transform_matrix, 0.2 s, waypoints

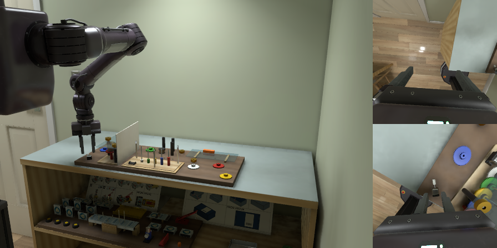R 401 -19 59, 0 0 -100, 62 -78 0, 32. L 481 421 290, 0 0 -100, 0 -100 0, 110. Base. Camera -648 -799 497, 92 31 -25, 32 -95 0
right matrix: 0.782 0.623 0.001 0.401 0.623 -0.782 0.001 -0.019 0.002 0.000 -1.000 0.059; gripper: 0.032
left matrix: 1.000 0.000 -0.002 0.481 0.000 -1.000 0.000 0.421 -0.002 0.000 -1.000 0.290; gripper: 0.110
base: 0.000 0.000 0.000

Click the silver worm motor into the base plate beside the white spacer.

right matrix: 0.760 0.650 0.000 0.403 0.650 -0.760 0.000 -0.019 0.000 0.000 -1.000 0.047
left matrix: 1.000 0.000 -0.002 0.480 0.000 -1.000 0.001 0.421 -0.002 -0.001 -1.000 0.290
